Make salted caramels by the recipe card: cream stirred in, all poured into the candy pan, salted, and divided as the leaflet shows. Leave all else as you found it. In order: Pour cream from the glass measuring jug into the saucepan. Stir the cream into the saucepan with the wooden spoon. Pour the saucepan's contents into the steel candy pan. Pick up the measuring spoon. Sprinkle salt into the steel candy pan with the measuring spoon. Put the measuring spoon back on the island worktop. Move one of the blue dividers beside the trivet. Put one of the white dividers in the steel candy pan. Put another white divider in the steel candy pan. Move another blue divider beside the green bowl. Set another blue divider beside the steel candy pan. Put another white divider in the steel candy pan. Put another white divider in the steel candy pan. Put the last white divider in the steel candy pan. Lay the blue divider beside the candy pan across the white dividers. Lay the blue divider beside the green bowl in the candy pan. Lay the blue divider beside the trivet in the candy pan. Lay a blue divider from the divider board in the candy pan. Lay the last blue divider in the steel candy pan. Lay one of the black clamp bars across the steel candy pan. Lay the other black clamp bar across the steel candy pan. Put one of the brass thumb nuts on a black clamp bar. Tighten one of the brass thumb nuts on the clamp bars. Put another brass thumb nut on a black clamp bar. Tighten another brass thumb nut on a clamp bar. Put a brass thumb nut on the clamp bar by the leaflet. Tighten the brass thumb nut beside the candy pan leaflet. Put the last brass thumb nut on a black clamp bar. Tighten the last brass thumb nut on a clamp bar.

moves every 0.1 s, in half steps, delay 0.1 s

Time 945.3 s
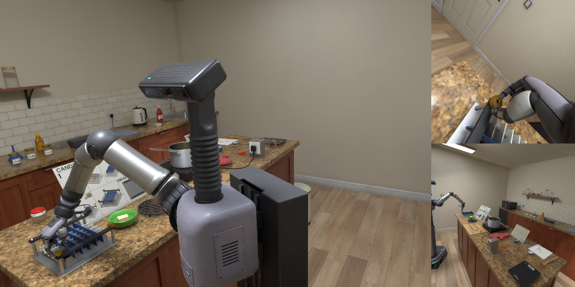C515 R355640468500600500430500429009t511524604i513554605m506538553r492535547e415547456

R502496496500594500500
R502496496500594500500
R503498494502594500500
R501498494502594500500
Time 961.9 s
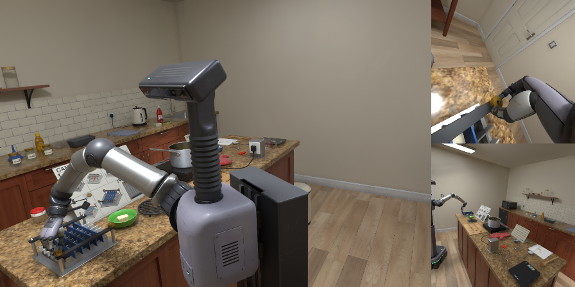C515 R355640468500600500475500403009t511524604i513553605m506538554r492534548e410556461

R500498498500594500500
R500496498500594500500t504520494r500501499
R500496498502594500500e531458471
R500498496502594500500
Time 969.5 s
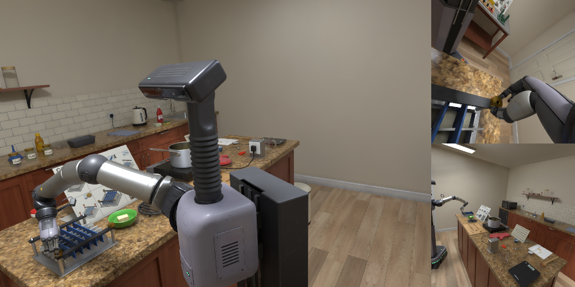C515 R355640468501600501541500409009t512524604i513554606m506537560r492534553e404567460

R502498500500504500500r500500498
R504498500500532502500m500500497r500500498
R504498500500564502500
R502498500500586500500m500500498r500500498
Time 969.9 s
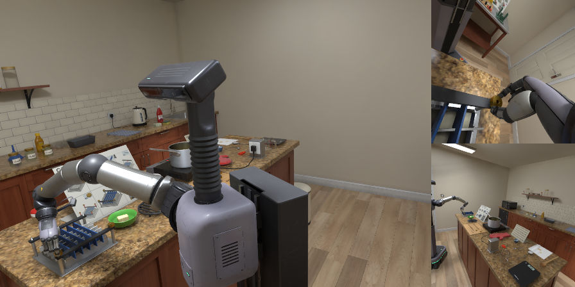C515 R355640468500600500536500407009t512524604i515553606m506537556r492534550e404566460

R502498500500592500500
R502498500500594500500t505518494m500501498r500501498
R502498498500594500500
R502498498500594500500
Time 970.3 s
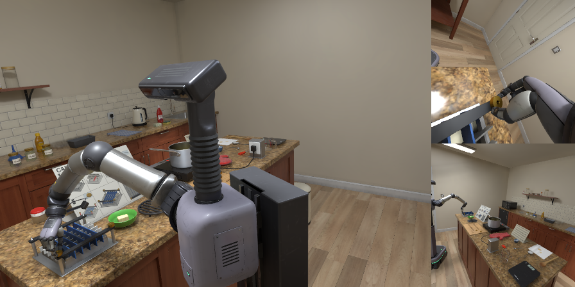C515 R355640468500600500482500402009t511524604i516553606m506537554r492534548e409556459

R502496498500594500500t506518495i500481493r500501499e533450477
R502496498502594500500
R502498498502594500500
R502498498500594500500
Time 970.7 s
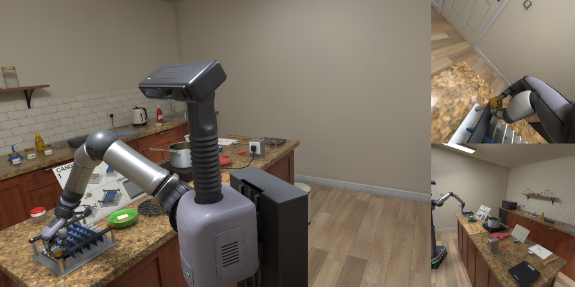C515 R355640468500600500430500429010t513523605i513552605m506538553r492536547e415547455

R502498496500594500500e524468466
R502498496500594500500
R502498496500592500500
R502498496500592500500
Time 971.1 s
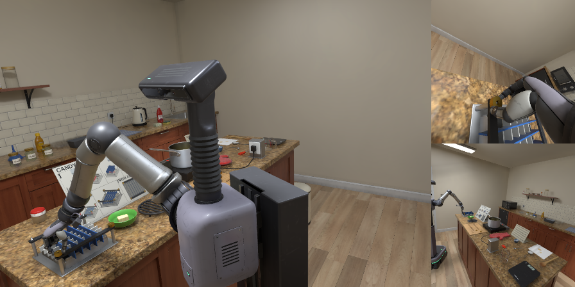C515 R355640468500600500402500480010t514523605i513552606m506538553r492536547e419541448

R503498494502594500500
R501498494502594500500
R501498494502594500500
R501498494500592502500t501518494
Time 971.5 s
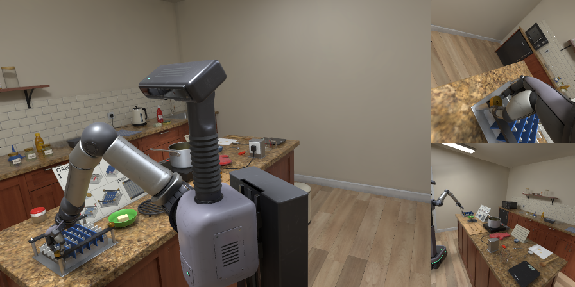C515 R355640469501600500408501538009t515523605i513553606m506538553r492536547e420540436

R499498494500592502500
R499498494500592502500e484520480
R498498496500594500500
R498498496500594500500
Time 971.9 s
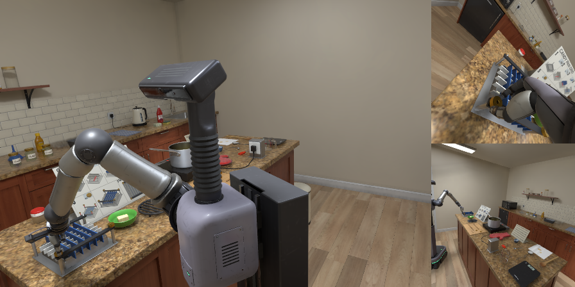C515 R356640468500600500444500583009t514523605i513553606m506538553r492536547e419543430

R498498496500594500500
R498498496502592500500
R498498496500588500500e465546508
R498498496500560500500
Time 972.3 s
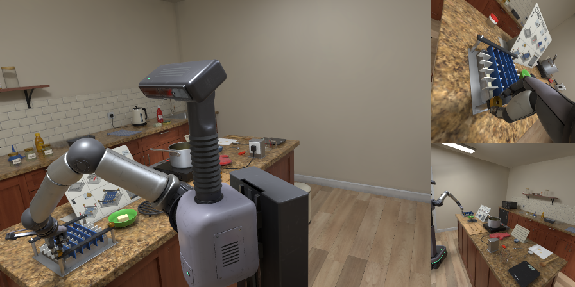C515 R356640468500600500500500600010t513523605i513553606m506538553r492536547e414549428

hold
hold
hold
hold
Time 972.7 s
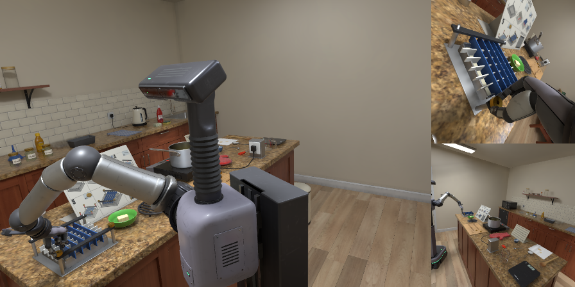C515 R356640468501600500527500596009t513523604i513553606m506538553r492536547e411553430

Rt501509497i502490497
Rt500499500i500499500
Rt500498500i500501500
Rt500497500i500502500
Rt500497500i500503499
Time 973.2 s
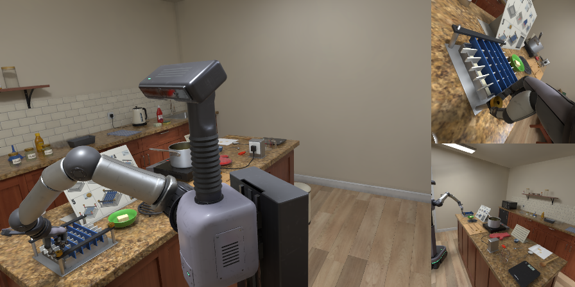C515 R356640468500600500526500596012t513522604i512556606m506538553r492536547e411553430

R500498498t500493500i500508499m500500502r500499502
Rt500495500i500508499m500500505r500499504
Ri500505500r500498505
Ri500501500m500500505r500499505
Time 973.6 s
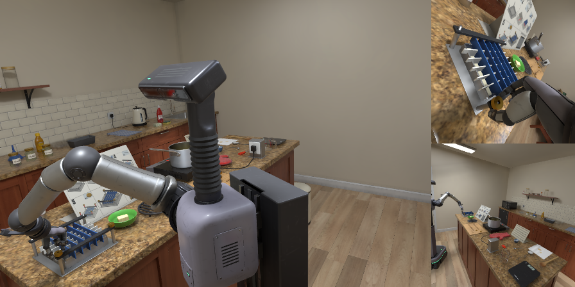C515 R355640468500600500526500597022t513516604i512563605m506537556r492535550e411553430

Rm499500504r500499504
R502498500500480500500m499499504r500500503
R502498500500444500500
R502498498500410500500
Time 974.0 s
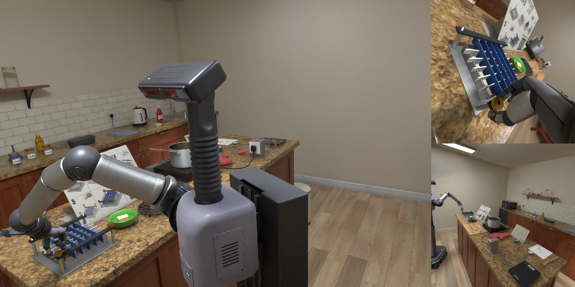C515 R355640468500600500519500598022t513515604i512564605m505537561r492534555e411553430

R504498498500394500500
R504496498500388500500e535454508
R502498498500388500500
R502498498500388502500
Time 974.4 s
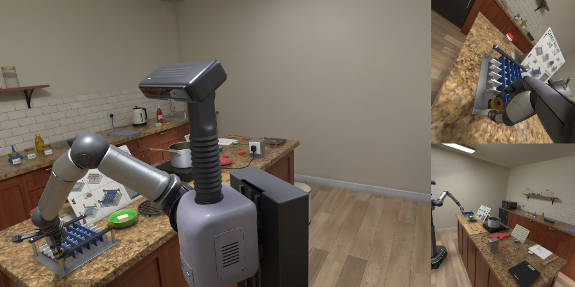C515 R355640468501600500456500590022t513515604i512564605m505536562r492534555e417545429

R502500496500390502500
R502498496500390500500
R500498496498390500500e503488569
R500498496498390500500
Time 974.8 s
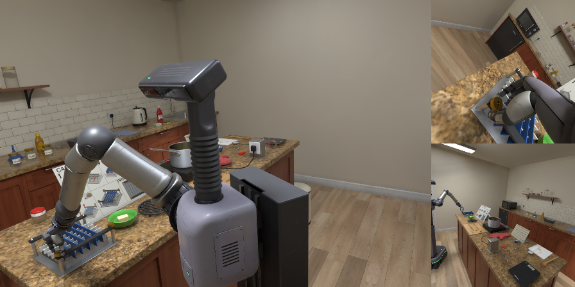C515 R355640468501600501409500540022t513515604i512564605m505536562r492534555e420541434

R500498498498388500500
R502498498498388502500
R502498498500388500500
R504500498500390500500
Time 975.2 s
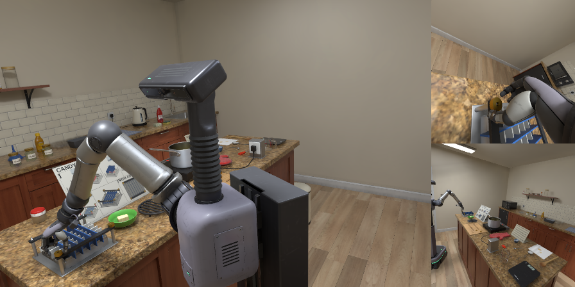C515 R355640468500600500404500472022t513515604i512564605m505536562r492534555e419541449

R504500498500390498500
R504500498500390498500
R504498498500390498500
R504498498500388500500
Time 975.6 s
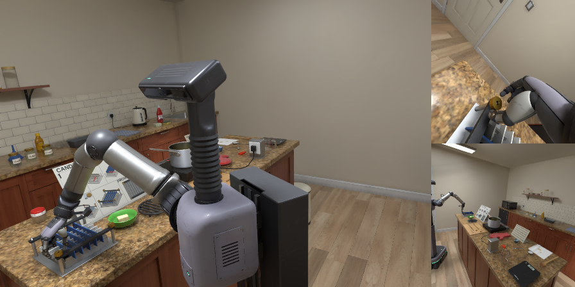C515 R355640468500600501444501417022t513515604i512564605m505536562r492534555e414548456

R502498498498388500500e463568524
R502500498498390500500
R502500498500390498500
R504498498500412498500
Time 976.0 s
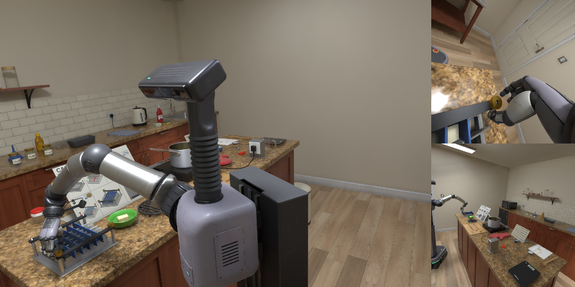C515 R355640468500600500511500401022t513515604i512564605m505536562r492534555e407560460

R502498498500448500500
hold
hold
R504498498500500500500
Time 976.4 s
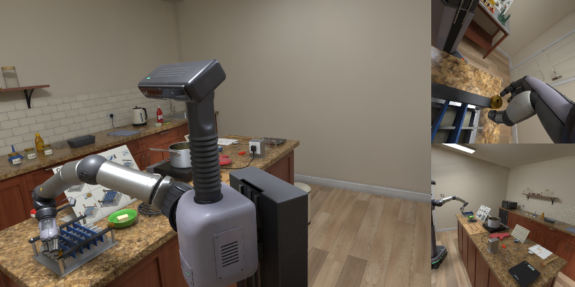C515 R355640468500600500542500409022t513515604i512564605m505536562r492534555e404567459

hold
Rt500505500i500495500
hold
Ri500495500
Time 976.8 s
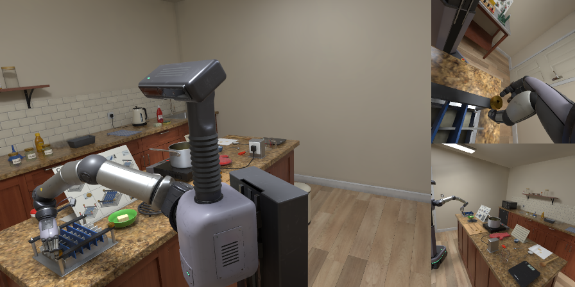C515 R355640468500600500542500409019t513518604i513561605m505536562r492534555e404567459

Rt500504500i500495500
Rt500504500i500495500
Rt500504500i500495500
Rt500504500i500495500
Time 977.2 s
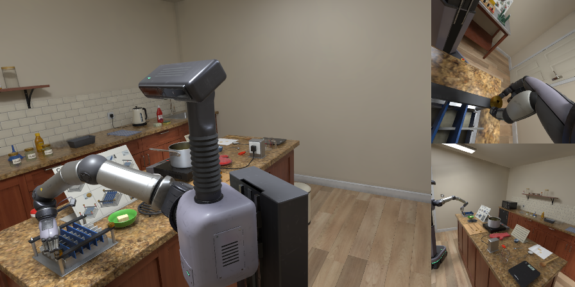C515 R355640468500600500542500409011t513522605i513556606m505536562r492534555e404567459

Rt500503499i500496499
Rt501510497i502489496m500500498r500500498
Rt502517495i503483494m501500497
Rt502518494i503483493r500500497
Ri502482494m500500497
R502496500500518500500r500500498
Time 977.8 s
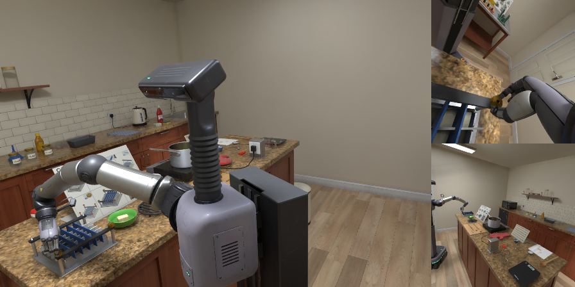C515 R355640468500600500542500409009t513524604i513554605m506536559r492534552e404567459

R502496500500550500500m500500497r500500498e515470512
R502496498500576500500r500500498
R502498498500590500500
R502496498500594500500m500500498r500500498e532440499
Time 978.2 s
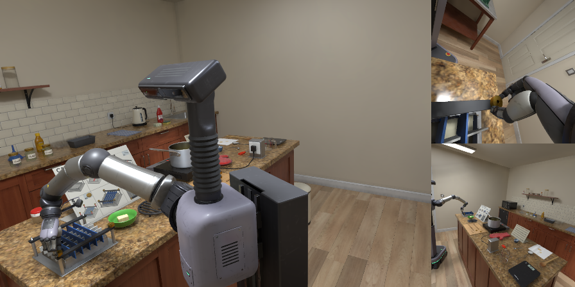C515 R355640468500600500511500401009t513524604i513554605m506536556r492534550e406563460

R502496498500594500500
R502496498500594500500
R502498498502594500500t502518494i503483494m500501498r500501499e532448481
R502498498502594500500
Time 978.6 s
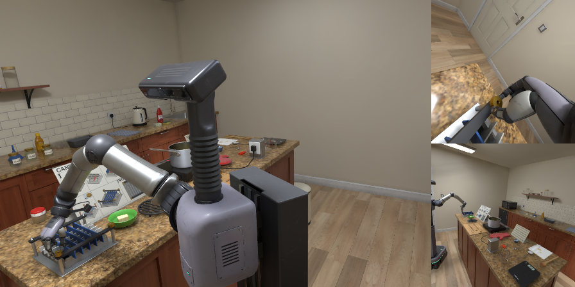C515 R355640468500600500454500411009t513523604i513553605m506536554r492534548e412553459

R502496498500594500500
R502496498500594500500
R500496498500594500500r500501499e527464469
R500496498502594500500
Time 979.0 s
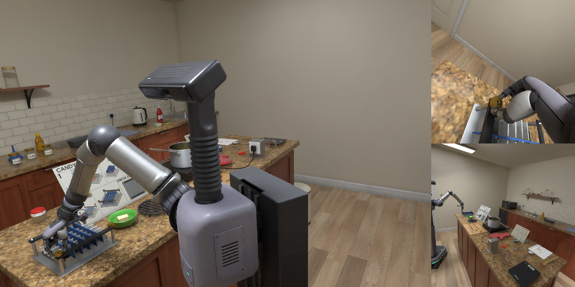C515 R355640468501600500412500452010t512523604i513553605m506537553r492535548e417544454

R502498498502592502500
R502498496502592500500
R502498496500594500500
R500498496500594500500
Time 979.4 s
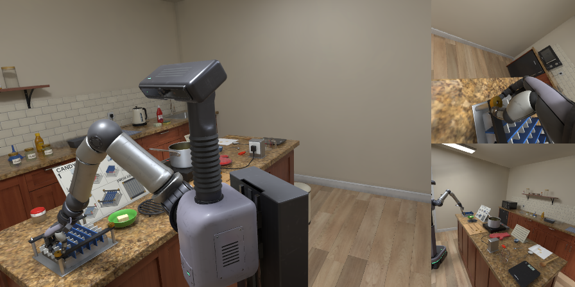C515 R355640468500600500400500509010t512523604i513553605m506537553r492536547e420540447

R500496496500594500500
R500496496502594500500
R500498496502594500500
R500496496502594502500e487520468
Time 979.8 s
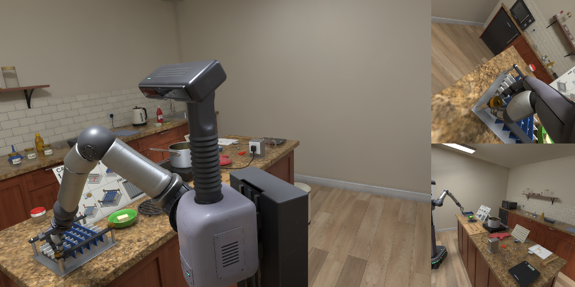C515 R355640468501600500423500564010t512523604i513553605m506537553r492536547e420541433

R500496496500592502500
R500496498500592500500
R500496496500594500500
R498498496500594500500
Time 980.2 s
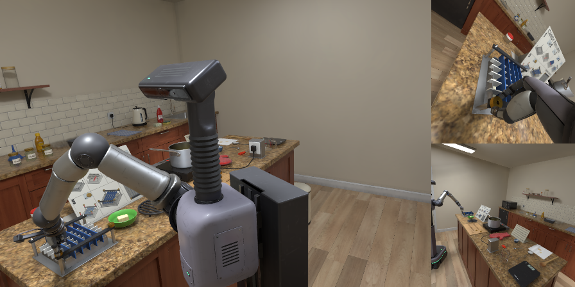C515 R356640468500600500471500596009t512523604i513553605m506537553r492536547e417545429

R498498496500594500500
R498496496500576500500t505518495
R498496498500544500500
R498496498
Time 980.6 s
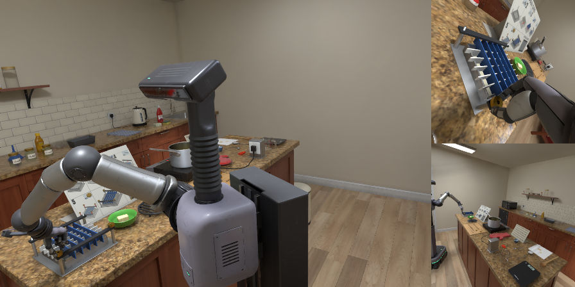C515 R356640468501600500524500597009t512524604i513554605m506537553r492536547e411553428

hold
hold
hold
Rt501509497i502491497
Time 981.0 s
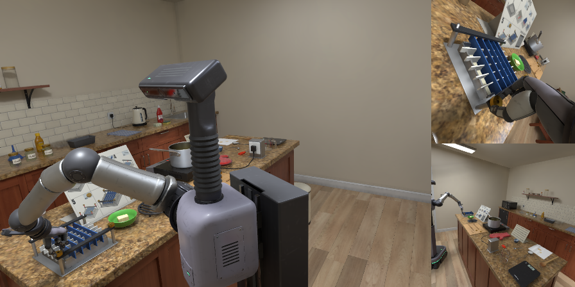C515 R356640468501600500528500596009t514524604i513555605m506537553r492536547e410554428

Rt499500500i500499500
Rt500498500i500501500
Rt500497500i500502500
Rt500496500i500503500
Rt500493500i500507500m500499502r500499502
Rm500500505r500499504
